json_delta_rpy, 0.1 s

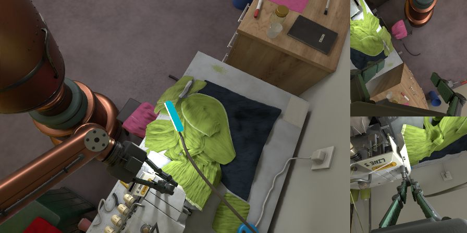R 494 -623 974, 59 -59 -54, 70 71 -1, 14. L 677 -7 1206, 0 0 -100, 0 100 0, 138. Camera 495 -626 1592, 12 31 -94, 96 -28 3

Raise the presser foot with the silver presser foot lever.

{"right": {"position": {"x": -1.2, "y": 1.5, "z": 0.8}, "grip": 0.05}, "left": {"position": {"x": 0.0, "y": 0.1, "z": 0.0}}}
